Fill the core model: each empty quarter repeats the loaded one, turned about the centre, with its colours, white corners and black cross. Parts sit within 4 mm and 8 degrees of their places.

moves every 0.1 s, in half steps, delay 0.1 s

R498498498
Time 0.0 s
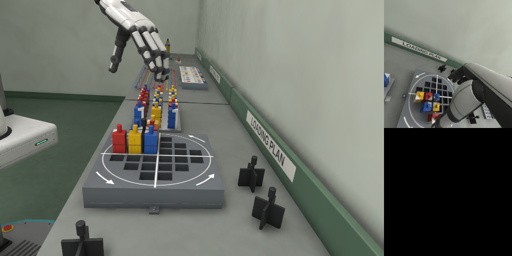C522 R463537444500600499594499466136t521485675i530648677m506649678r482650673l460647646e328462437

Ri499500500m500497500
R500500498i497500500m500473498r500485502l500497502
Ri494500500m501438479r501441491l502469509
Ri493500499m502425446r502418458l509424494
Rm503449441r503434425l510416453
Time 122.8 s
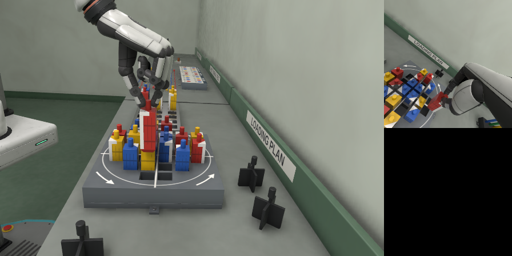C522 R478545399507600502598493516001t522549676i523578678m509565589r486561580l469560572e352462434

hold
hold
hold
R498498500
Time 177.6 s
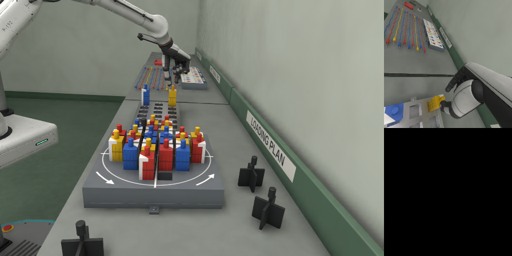C522 R482572576503600506557493582015t521540676i522592678m509562605r486557594l470556584e388484477

R500514498t500504500i500495500
R498516498t500504500i500494500
R498514498t500504500i501494500
R498508498t500504500i501494500
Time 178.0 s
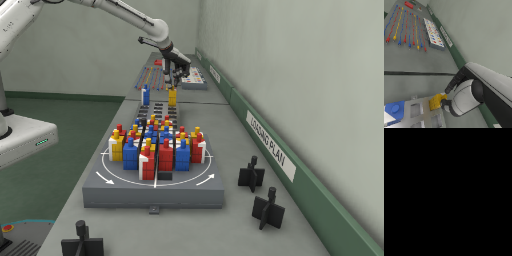C522 R482576576503600506557493582007t521545676i522586678m509562605r486557594l470556584e389485478

R498502498t500504500i501494500
Rt500504500i501494500
Rt499500500i500498499
Rt501506498i501493497m500500498r500500499l500500499
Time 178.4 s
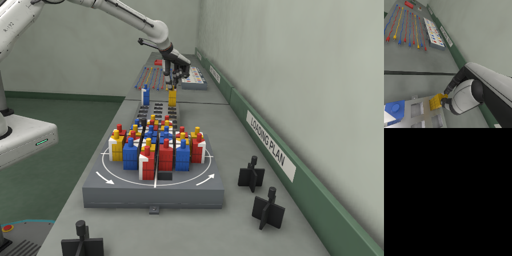C522 R482577576503600506557493582001t521549677i523581679m509562606r486557594l470556584e389485478

Rt501512496i502488495m500499495r500500496l500500496
Rt502516495i503485495l501501496
R500494498m500500495r500500496l501501496
R500482498i502485495m500500495r500500496l501501497
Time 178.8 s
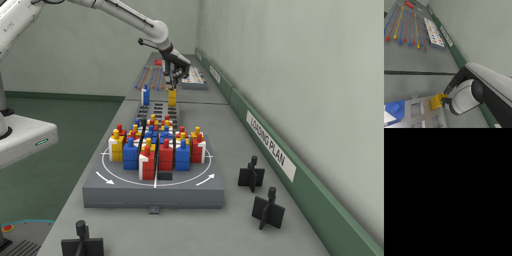C522 R482577576503600506557493582000t522550676i524579678m509561601r486557590l470556580e389485478

R498464498m500500496r500500496l501501497
R498440498m500500496r500501496l500501497
R499422496500502500500m500500496r500501496l500501497
R501410480500506500500m500500496r499501496l500501497
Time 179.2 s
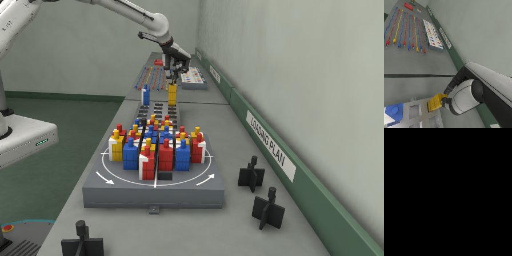C522 R482570576503600506558493581000t522550676i523579678m509562596r486557585l470558577e388483477

R499406460500510500500m500500496r499501496l500501497
R499412437500516500500
R501424421500522500500m500501497r500502498
R502438408498526500500
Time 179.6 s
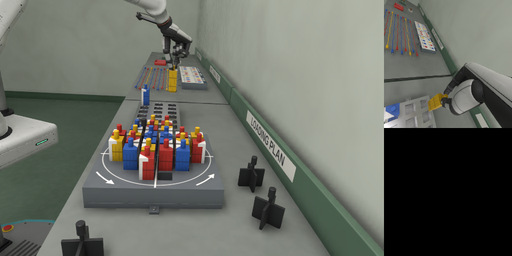C522 R483549565504600507566492575000t522550676i523579678m509562591r486559581l469559573e382477470

R505446400498526500500
R504456396498528500500
R504464394496528501500
R502470394496528501500
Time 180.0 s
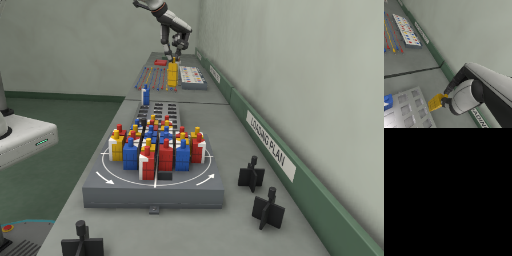C522 R484538544505600507580492560000t522550676i523579678m509563589r486560580l469559573e372468459

R502476392498528500500
R503482388498528500500
R505486389496528501500
R505490389496528501500
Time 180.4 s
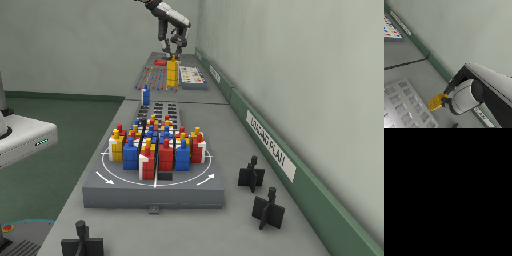C522 R484533520507600506591492541000t522550676i523579678m509563589r486560580l469559573e362464450

R503494388496528501500
R503496388496528503500
R503498388496528501500
R503500388496528501500
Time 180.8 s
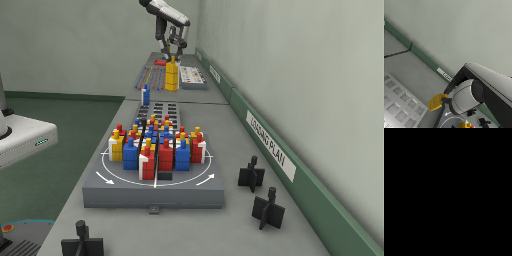C522 R485532496507600504597493521000t522550676i523579678m509563589r486560580l469559573e355462444

R503500388498528500500
R505500388498528500500
R505500388496528501500
R503500388496528501500
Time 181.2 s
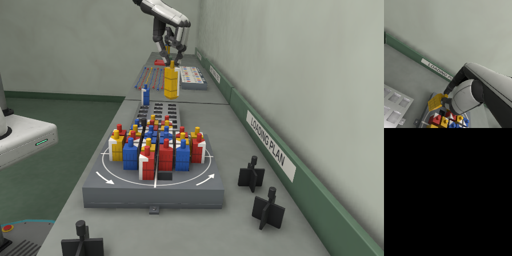C522 R486532471507600502600493500000t522550676i523579678m509563589r486560580l469559573e349461440

R503500388496528501500
R505500388498528500500
R505500388498530500500
R503500388496530501500
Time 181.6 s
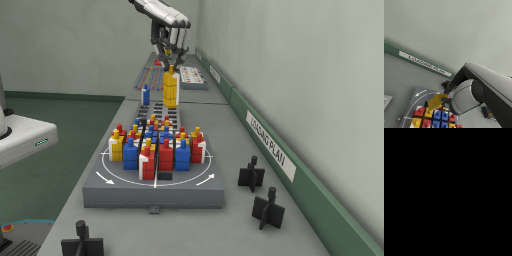C522 R487532447508600501598493479000t522550676i523579678m509563589r486560580l469559573e346461439

R503500386496528501500
R505500388496528501500
R505500388496528501500
R503504390498528500500
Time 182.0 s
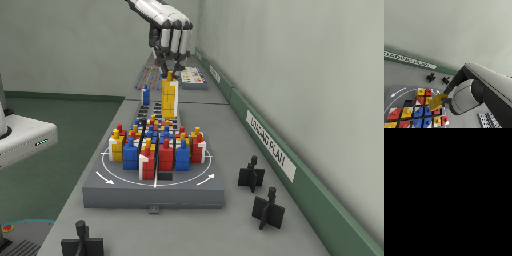C522 R488532422507600499591493459000t522550676i523579678m509563589r486560580l469559573e348461439

R502512394498526500500
R502534418496520501500
R503554445496514501500
R501556473498508498500
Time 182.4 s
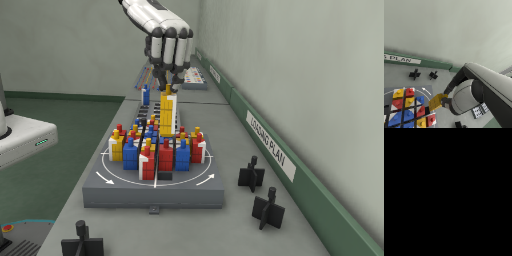C522 R489537403506600498583494444000t522550676i523579678m509563589r486560580l469559573e353462437

R498540490498504498500
R498520498
hold
hold
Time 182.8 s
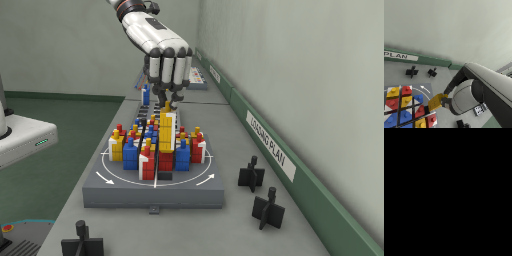C522 R489545400506600497581493442000t522550676i523579678m509563589r486560580l469559573e356462436

hold
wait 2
R496498501
hold
hold
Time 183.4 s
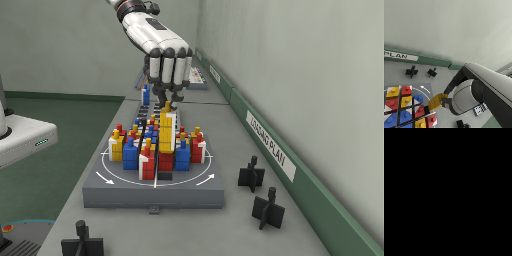C522 R489545400506600496581493442000t522550676i523579678m509563589r486560580l469559573e355462436

hold
R497512496
R495530495502498500500
R495550497
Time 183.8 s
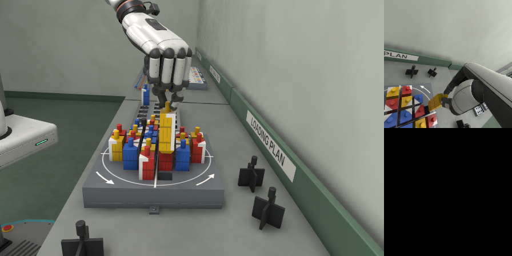C522 R489545400507600496581493442000t522550676i523579678m509563589r486560580l469559573e356462436

R495558497502498500500
R496558499502498500500t503516495i502486495m500501500r499501499
R498550498
R498536500
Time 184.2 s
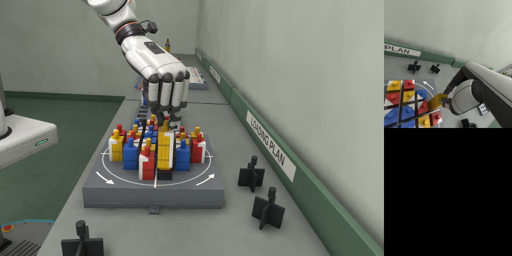C522 R489558400506600498582494443000t522550676i523579678m509563589r486560580l469559573e359462435

R498526500
R496524501
R496526499
R498530498
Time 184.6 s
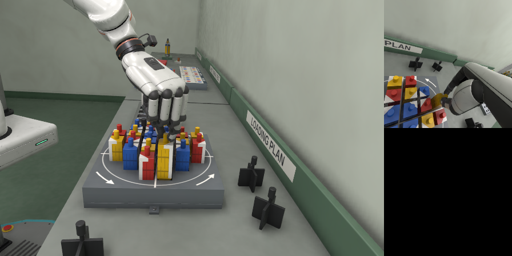C522 R489566400506600498582494443000t522550676i523579678m509564589r485561580l469559573e361463435

R498534498
R498530500
R498522500
R496512501
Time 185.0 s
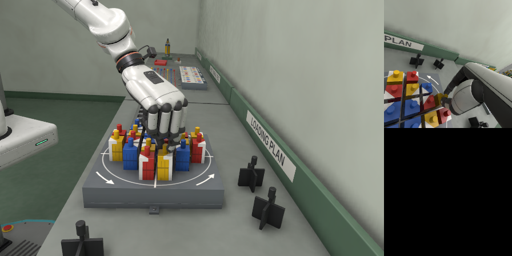C522 R489573400506600498582494443000t522550676i523579678m509564589r485561580l469559573e364464434

hold
hold
hold
R498500498t500508498i501493498
R498498498t499500500i500499500
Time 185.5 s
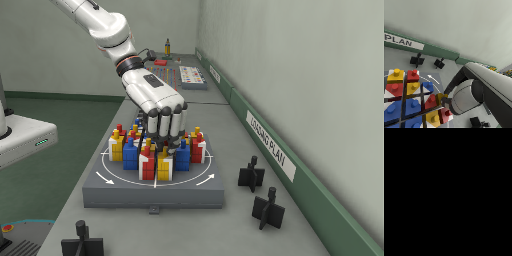C522 R489574400507600498582494443000t522550676i523579678m509564589r485561580l469559573e365464434

Rt500499500i500501500
R498494498t501499500i500501500
R498480500t501498500i500502500
R497466505t500498500i499503500
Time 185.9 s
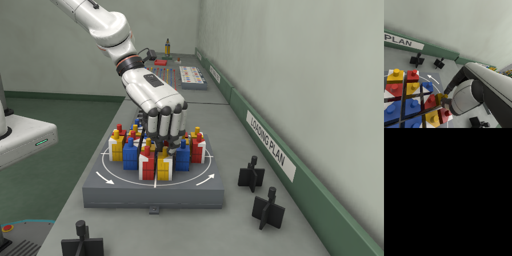C522 R489574400506600498582494443004t522547677i523581678m509564589r485561580l469559573e365464434

R491458530t500492500i499511499m500497504r500500504l500499502
R484462560500498500500t499489500i499514500m500499505r500498505l501497508
R477476587500496500500t499492500m499499510r500497510l500499506
R473492602500496500500l500499503
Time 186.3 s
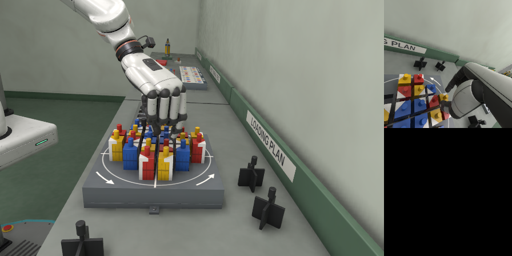C522 R487566409507600498582493444018t522538677i522594678m509562594r486559585l469557578e359463436

R474500606500496502500m500500504r500501505l501500502
R474500608500494502500m500500503r500500503l501500502
R472500608500494502500m500500503r500500503l501500502
R472500608502494502500m500500503l500500502
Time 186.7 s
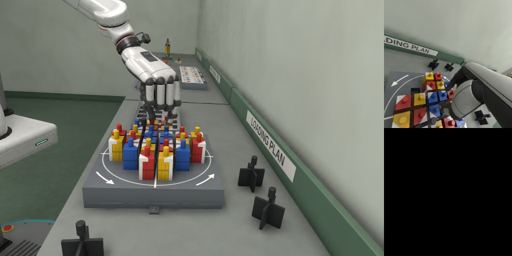C522 R481565432507600497584492447021t521536676i522597678m509562601r486558592l469557581e352461439

R474500606502494502500m500500503l500500502
R472502606502494502500m500500503r500499501
R472502606502494502500l501499501
R474500606502494502500l501499501
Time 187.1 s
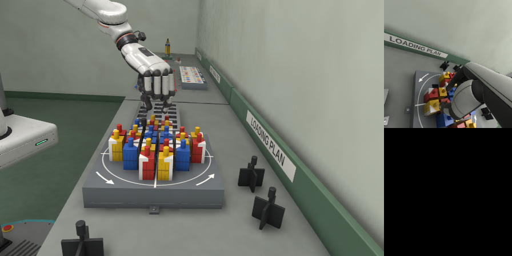C522 R476565456507600497586492450021t521536677i522597678m509561605r486557594l469557583e350461441

R474500608502494502500l501499501
R474500606
R474500608502494502500
R474500608
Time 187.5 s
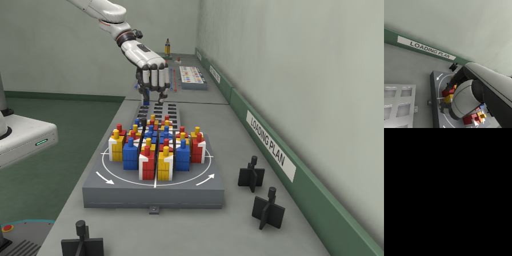C522 R470565480508600498588492453021t521536677i522597678m509561605r486557594l470555584e352462444

R474502606501494504500
R474500606500494502500
R474500606502494502500
R474500606502494502500
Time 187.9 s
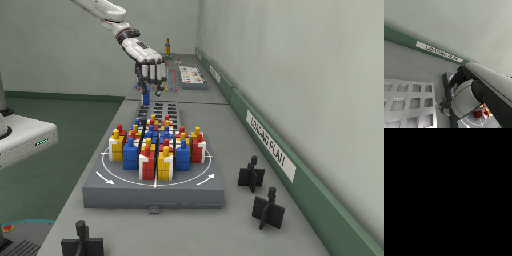C522 R465565504508600497590492456021t521536677i522597678m509561605r486557594l470555584e357463451

R476500606502494502500
R474500608502494502500
R474500608502494502500
R474500606502494502500
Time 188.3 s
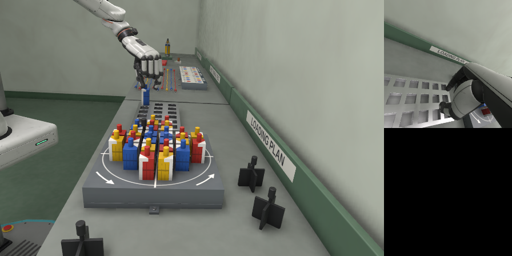C522 R459566527507600497591492460021t521536677i522597678m509561605r486557594l470555584e361466461

R473498604502494502500
R474498606502494500500
R476500606502494500500
R475502604
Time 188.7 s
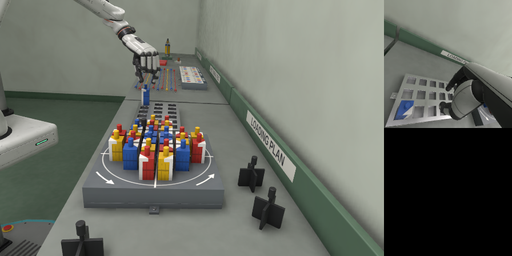C522 R454566551507600498593492463021t521536677i522597678m509561605r486557594l470555584e365471474

R478506593502496502500
R481514576
R488520551502498500500
R493520530502498500500
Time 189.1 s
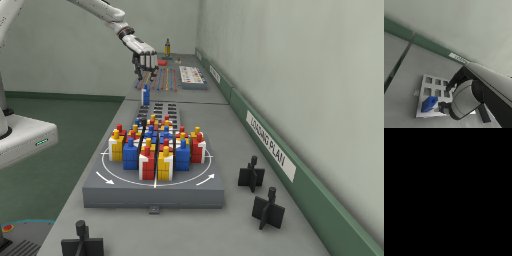C522 R449568570507600498593493465021t521536677i522597678m509561605r486557594l470555584e367480488

R498512511
hold
hold
hold
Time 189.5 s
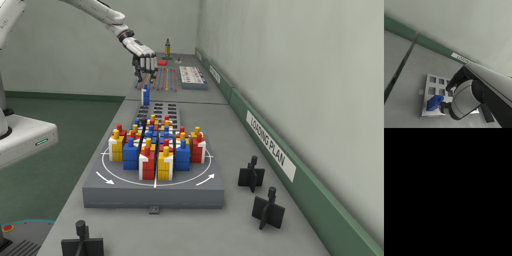C522 R449570573507600498594493465021t521536677i522597678m509561605r486557594l470555584e368482491

hold
hold
hold
R502498498
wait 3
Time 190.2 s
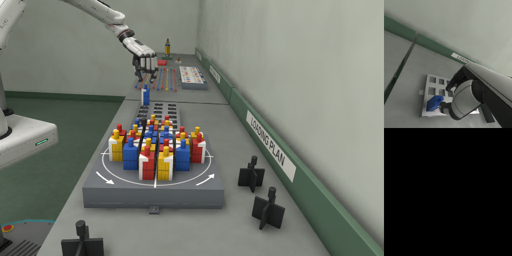C522 R449570573507600498594493466021t521536677i522597678m509561605r486557594l470555584e368482490

R498504498t500505500i500494500
R498512498
R498516498t500504500i500494499
R498514498t500504500i500493500
R498514498t500504500
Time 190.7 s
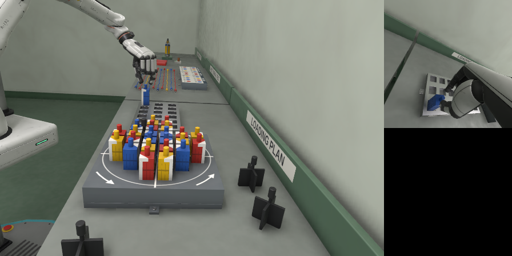C522 R449573573507600498594493466014t521541677i522591678m509561605r486557594l470555584e368482491

R500516498t500504500i500495500
R500514498t500504500i501493500
R500508498t500504500i501494500
R500504498t500504500i501494500
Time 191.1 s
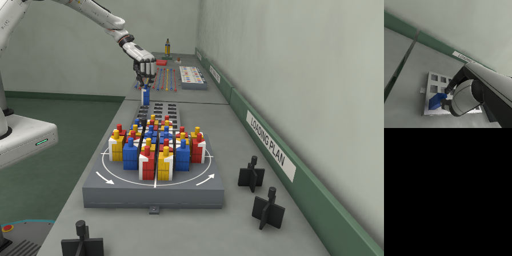C522 R449576573507600498594493466006t522545677i522584678m509561605r486557594l470555584e368483492

Rt500501500i500498499
Rt500505498i501493497m500500499r500501498
Rt501511496i502487495m500500496r500500496l501501497
Rt502516495i503483494m500500495r500500496l501501496
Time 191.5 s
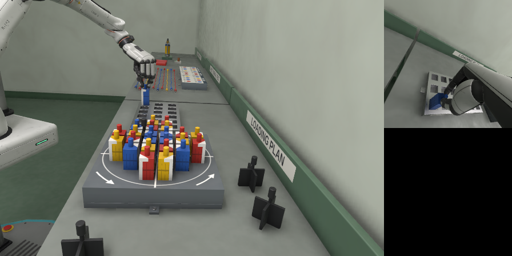C522 R449577573507600498594493466001t522548677i523579678m509562605r486557594l470555584e368483492

Rm500500495r500500496
R500494498t501515496i502485495m500500495r500500496l501501496
R500480498m500500496r500501496
R500464498m500500496r500501496l500501497
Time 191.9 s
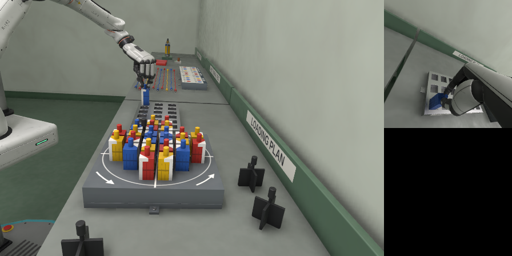C522 R449577573507600498594493466000t522548676i523578678m509562599r486557589l470556580e368483492

R500442498m500500496r500501496l500501497
R501426494m500500496r500501496l500501497
R508412478m500500496r500501496l500501497
R515410455
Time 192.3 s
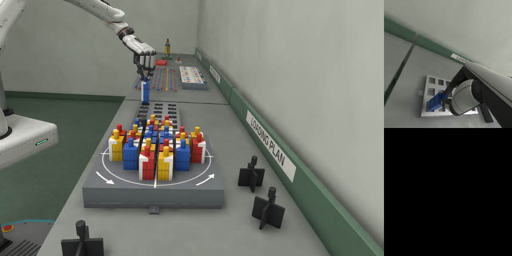C522 R449565573507600499594493466000t521548676i523578678m509562593r486558583l470558575e367481489

R525418433t502516495m500501497r499502498l500501498
R530434418
R535448409
R536456402
